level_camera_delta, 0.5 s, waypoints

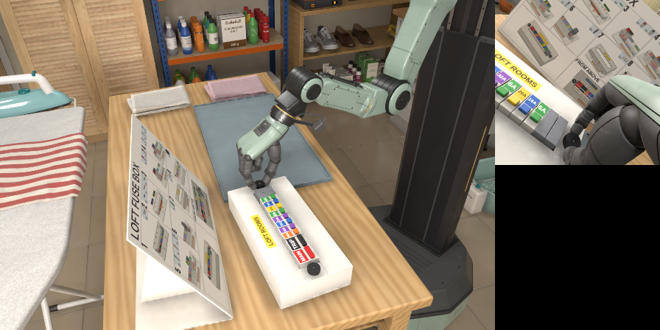R -4 655 832, -4 100 -1, -92 -4 -40, 7, tips 19 38 148, 23 75 150, 8 53 85, -13 48 76. Base. Camera 735, -3 59 81, 100 5 0

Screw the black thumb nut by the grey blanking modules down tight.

R500500499497558499493t506534487i504468485m500500493r500501496 B500500500
